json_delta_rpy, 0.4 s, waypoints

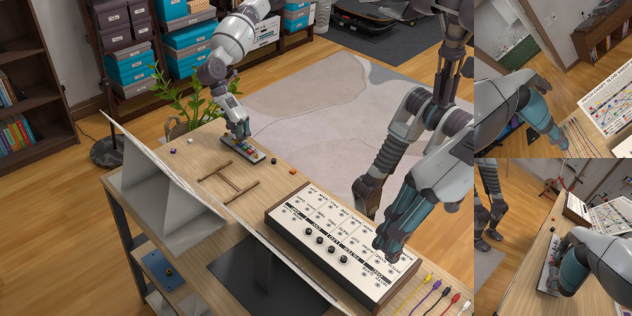R 601 -321 36, 0 1 -100, -9 100 1, 6, tips 24 39 133, 26 77 134, 9 54 93. L 770 488 483, 0 0 -100, -100 0 0, 119, tips 22 14 152, 30 -130 154, 6 -130 154. Base. Camera 1186 668 936, -38 -65 -66, -86 52 -1

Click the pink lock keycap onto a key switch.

{"right": {"position": {"x": 0.4, "y": -0.6, "z": -13.5}, "rotation": {"roll": -0.5, "pitch": 0.0, "yaw": -0.6}, "thumb": {"thumb_x": -0.1, "thumb_y": 0.1, "thumb_z": 0.0}, "index": {"index_x": -0.6, "index_y": 1.7, "index_z": 2.3}, "middle": {"middle_x": 0.0, "middle_y": 0.0, "middle_z": 0.2}}, "left": {"position": {"x": 0.5, "y": -0.1, "z": -0.6}}, "base": {"forward": -0.1, "left": 0.0, "turn_left": 0.0}}
